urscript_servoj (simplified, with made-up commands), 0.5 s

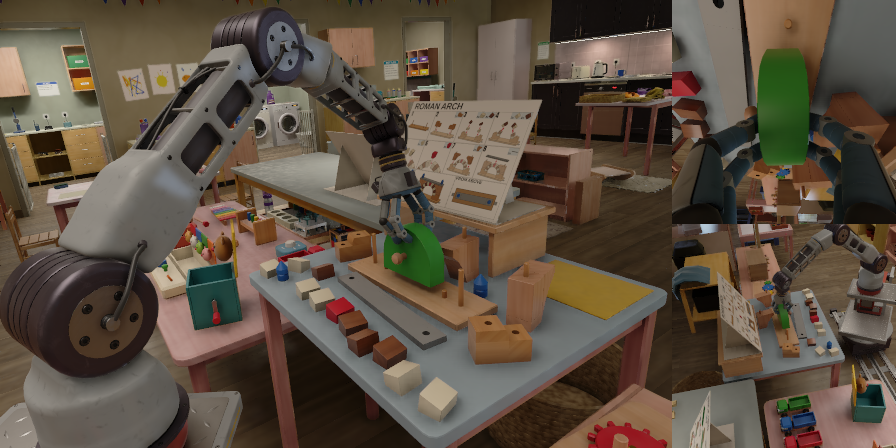R joints 35 45 75 -19 68 26, 789 -435 133, -27 -18 -94, 60 -80 -2, 38, tips 18 -26 146, 18 27 146, -18 27 146, -18 -27 146. Torso joints 332. Base. Camera -126 -319 472, 95 5 -31, 2 -100 -9
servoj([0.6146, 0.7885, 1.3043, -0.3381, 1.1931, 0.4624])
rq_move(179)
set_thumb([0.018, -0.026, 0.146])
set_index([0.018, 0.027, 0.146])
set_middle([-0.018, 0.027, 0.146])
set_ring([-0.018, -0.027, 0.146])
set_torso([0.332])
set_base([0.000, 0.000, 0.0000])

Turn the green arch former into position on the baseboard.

servoj([0.6088, 0.8082, 1.2910, -0.3530, 1.2052, 0.5369])
rq_move(209)
set_thumb([0.018, 0.001, 0.134])
set_index([0.018, -0.013, 0.128])
set_middle([-0.018, -0.013, 0.128])
set_ring([-0.018, 0.013, 0.128])
set_base([0.000, 0.000, 0.0002])
